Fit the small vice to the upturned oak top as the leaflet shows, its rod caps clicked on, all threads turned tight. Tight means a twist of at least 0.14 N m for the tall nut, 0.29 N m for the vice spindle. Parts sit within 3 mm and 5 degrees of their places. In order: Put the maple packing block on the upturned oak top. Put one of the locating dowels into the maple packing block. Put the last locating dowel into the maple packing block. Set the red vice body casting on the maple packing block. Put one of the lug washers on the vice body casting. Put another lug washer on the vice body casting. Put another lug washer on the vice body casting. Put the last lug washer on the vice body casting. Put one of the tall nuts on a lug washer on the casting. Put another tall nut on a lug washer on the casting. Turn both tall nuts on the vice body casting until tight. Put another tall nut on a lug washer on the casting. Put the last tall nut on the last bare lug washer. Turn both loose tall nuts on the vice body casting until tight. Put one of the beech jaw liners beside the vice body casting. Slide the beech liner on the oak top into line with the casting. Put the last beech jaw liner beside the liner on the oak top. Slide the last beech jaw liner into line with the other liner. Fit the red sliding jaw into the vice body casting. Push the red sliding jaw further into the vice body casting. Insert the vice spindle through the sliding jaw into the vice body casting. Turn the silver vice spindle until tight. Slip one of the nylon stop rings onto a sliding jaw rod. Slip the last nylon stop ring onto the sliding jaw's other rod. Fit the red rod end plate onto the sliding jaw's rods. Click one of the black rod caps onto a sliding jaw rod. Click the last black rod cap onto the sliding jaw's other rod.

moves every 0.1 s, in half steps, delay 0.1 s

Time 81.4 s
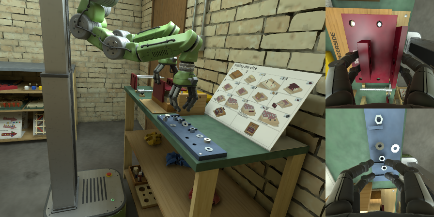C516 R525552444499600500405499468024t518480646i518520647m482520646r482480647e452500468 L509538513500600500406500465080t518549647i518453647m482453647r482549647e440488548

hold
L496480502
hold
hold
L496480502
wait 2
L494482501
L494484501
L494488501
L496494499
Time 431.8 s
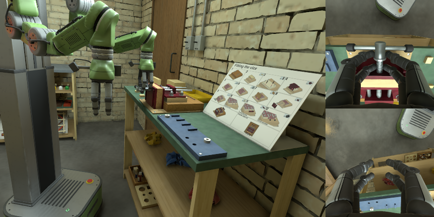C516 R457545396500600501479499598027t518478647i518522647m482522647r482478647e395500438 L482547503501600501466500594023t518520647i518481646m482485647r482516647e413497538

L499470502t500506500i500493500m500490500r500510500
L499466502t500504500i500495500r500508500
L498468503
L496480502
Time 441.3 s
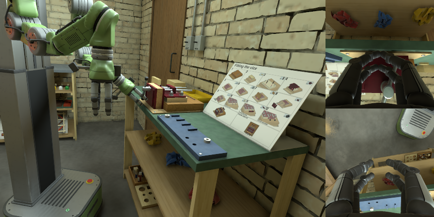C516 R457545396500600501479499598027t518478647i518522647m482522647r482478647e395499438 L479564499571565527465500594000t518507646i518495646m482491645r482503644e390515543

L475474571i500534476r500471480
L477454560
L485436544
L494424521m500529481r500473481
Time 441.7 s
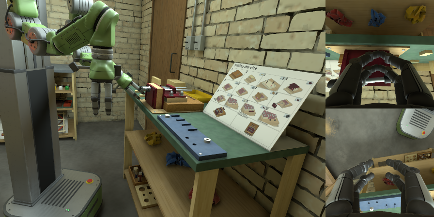C516 R457544396500600501479499598027t518478647i518522647m482522647r482478647e395499438 L474558513571565526466500594000t518505645i518496645m482492644r482502643e381514555

L503420500t500484490i500526484m500522487r500480487
L514422475t500490495i500517491m500512494r500490494
L518438456t500498498i500506497m500502499r500500499
L524454438t500501500i500502500m500497501r500504501
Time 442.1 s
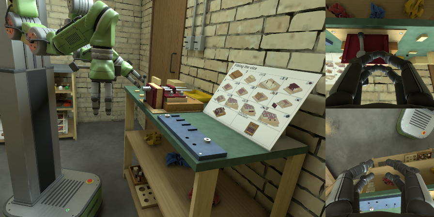C516 R457544396500600501479499598027t518478647i518522647m482522647r482478647e395499438 L476542511572565526466500594000t518506645i518496646m482492644r482503644e381511555

L527474430i500501499
L527500430
L525524434t500499499m500499500r500499500
L519548444
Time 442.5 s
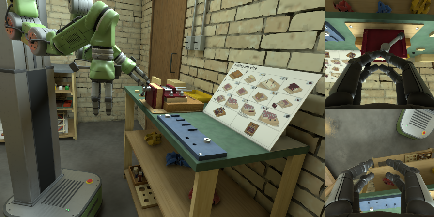C516 R457545396500600501479499598027t518478647i518522647m482522647r482478647e395499438 L482540495571565527465500594000t518508645i518494646m482490645r482506645e392509540

L514562461m500501500
L504574485r500498500
L496574505i500503499
L491564518m500501500
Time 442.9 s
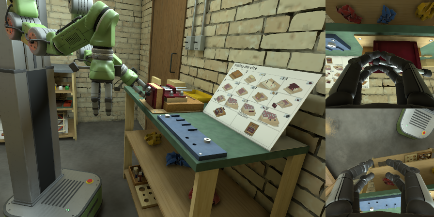C516 R457545396500600501479499598027t518478647i518522647m482522647r482478647e395499438 L484553490571565527465500594000t518508645i518495646m482491645r482505645e395511536

L489546524t500498500
L494522518r500499500
L498506509
Lt500498499m500502499
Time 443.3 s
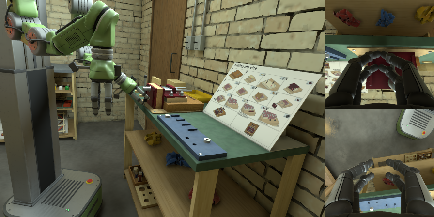C516 R457544396500600501479499598027t518478647i518522647m482522647r482478647e395499438 L483561493571565527465500594000t518508646i518495646m482490645r482504645e393514539

hold
Lm500503499
Lr500499499
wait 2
L492508514r500499500e494488508
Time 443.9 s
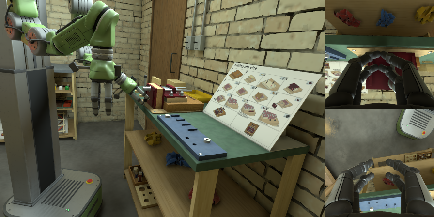C516 R457545396500600501479499598027t518478647i518522647m482522647r482478647e395499438 L483561493571565526465500594000t518508645i518495646m482490645r482504645e393514539

L487516528501500498500t500498499e487492520
L480518550i500504499e474502538
L474512568e463510553
L474492575
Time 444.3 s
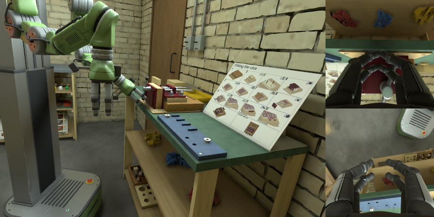C516 R457545396500600501479499598027t518478647i518522647m482522647r482478647e395499438 L480564500572564527465499594000t518508645i518495646m482490645r482503645e390513543

L476472569
L480454557
L486436542
L494426521
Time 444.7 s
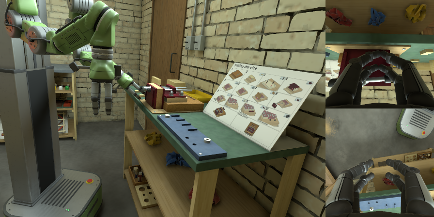C516 R457544397500600501479499598027t518478647i518522647m482522647r482478647e395499438 L475557513572565526466500594000t518508645i518495646m482491645r482504645e382512555

L502422497
L512424474
L518438459
L523454442
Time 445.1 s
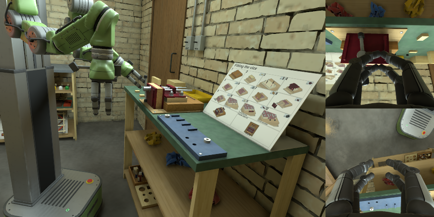C516 R457544396500600501479499598027t518478647i518522647m482522647r482478647e395499438 L477541510572564527466500594000t518508645i518495646m482491645r482505645e383508553

L526472432
L527498428
L525520434
L521542446
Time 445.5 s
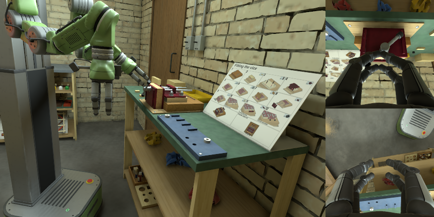C516 R457545396500600501479499598027t518478647i518522647m482522647r482478647e395499438 L483540496572564527465499594000t518508645i518495646m482491645r482505645e392507541

L515556459
L508552476
L502542491
L496536502
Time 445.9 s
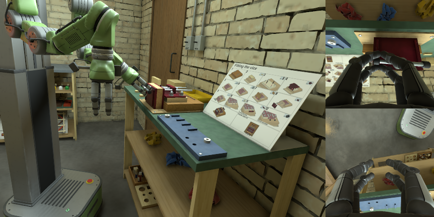C516 R457545396500600501479499598027t518478647i518522647m482522647r482478647e395499438 L485549490572564528465499594000t518508645i518495646m482492645r482505645e395508536

L495536506m500501500
L494534511
L494534515
L492538521
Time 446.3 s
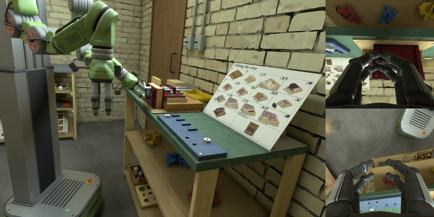C516 R457544396500600501479499598027t518478647i518522647m482522647r482478647e395499438 L485555490572564527465500594000t518508645i518495646m482490646r482502644e395510536

L491542526
L492538524
Lr500505502
Lr500507503
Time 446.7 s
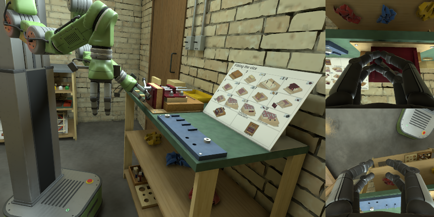C516 R456544396500600501479499598027t518478647i518522647m482522647r482478647e395499438 L484557492573562527465500594000t518508645i518495646m482485647r482495641e394511538

Lr500509504
hold
Lm500507497
L498526513r500510505
L501514506t500497499
L504500498
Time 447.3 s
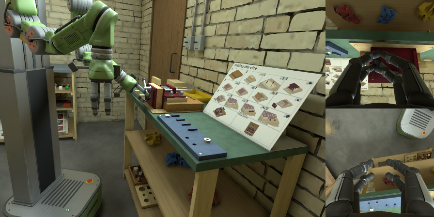C516 R457544396500600501479499598027t518478647i518522647m482522647r482478647e395499438 L484557492573562527465500594000t518508645i518495646m482484647r482494640e394511538

L502490491
L494482488m500506498
L476480485r500504502
L465482484
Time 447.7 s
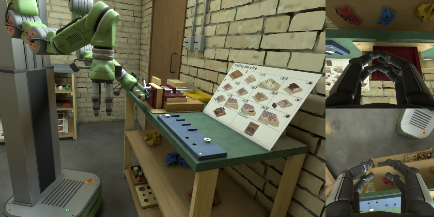C516 R457545396499600501479499598027t518478647i518522647m482522647r482478647e395499438 L482555489572564527465500594000t518508645i518495646m482490645r482504645e394510536

L474478491r500499500
L493472500
L500480503
Lm500502499r500498499
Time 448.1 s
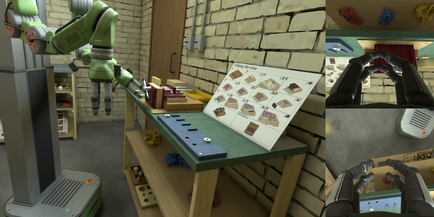C516 R457544396500600501479499598027t518478647i518522647m482522647r482478647e395499438 L479551488572564527465500594000t518508645i518495646m482490645r482505645e393509537

Lt500498499
hold
Lm500503500
hold
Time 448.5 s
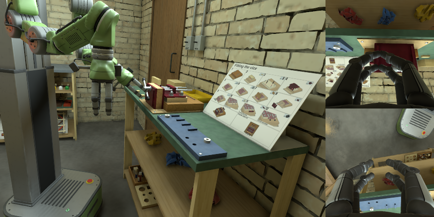C516 R457545396500600501479499598027t518478647i518522647m482522647r482478647e395499438 L479550488572564527465500594000t518508645i518495646m482490645r482504645e393509536

hold
B505497497
Lm500502499 B513491493
B522484487
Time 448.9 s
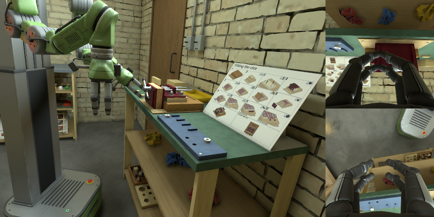C516 R457544395500600500480500598027t518478647i518522647m482522647r482478647e395499438 L480550487572564526466500594000t518508645i518495646m482491646r482505645e394509536

B530478482
B538473478
B545468474
B550464471
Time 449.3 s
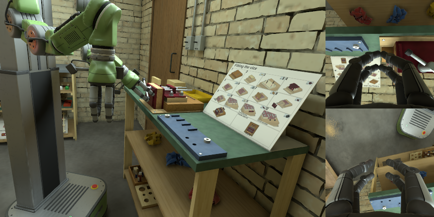C516 R463544378500600500485500599027t518478647i518522647m482522647r482478647e402499426 L491550468573564522471500596000t518508645i518495646m482491646r482505645e406509524

B553462469
B555460468
B555459467
B555460468
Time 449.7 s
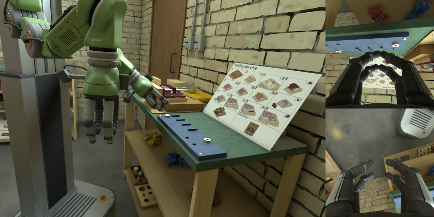C516 R470544348500600501494499600027t518478647i518522647m482522647r482478647e414499403 L507551435575564516480500598000t518508645i518495646m482491646r482505645e426509500

B552463470
B547466472
B541470476
B535475480
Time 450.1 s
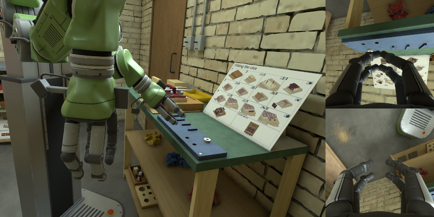C516 R475545317500600501504499600027t518478647i518522647m482522647r482478647e424499374 L519551400576564509489499599000t518508645i518495646m482491646r482505645e447509469

B527481484
B518487489
B509493495
hold
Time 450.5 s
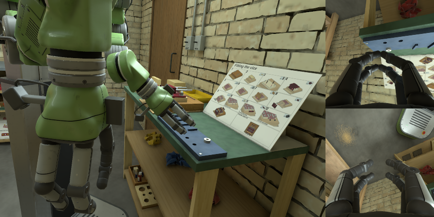C516 R476545306500600501507499600027t518478647i518522647m482522647r482478647e427499364 L523551387576564506493499600000t518508645i518495646m482491646r482505645e453509459

hold
hold
hold
hold
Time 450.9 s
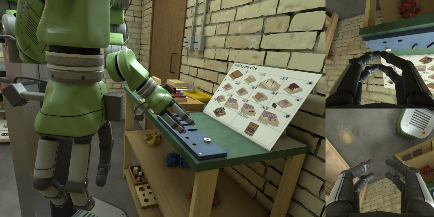C516 R475544307500600500507500600027t518478647i518522647m482522647r482478647e427499364 L522550389577564506493500600000t518508645i518495646m482491646r482505645e453509459

hold
hold
Lt500497499
hold
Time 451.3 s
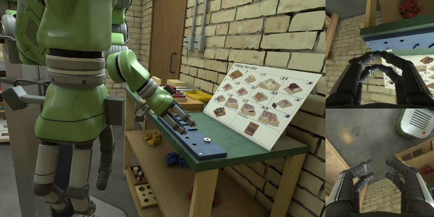C516 R476545306500600501507499600027t518478647i518522647m482522647r482478647e427499364 L523551388576564506493499600000t518508645i518495646m482491646r482505645e453509459

hold
L496498515514506501500t500498500i500502499r500499500
L494498528530514503500t500505500i500495500m500496500r500505501
L492498544548522506500t500515501i500484501m500488501r500515502
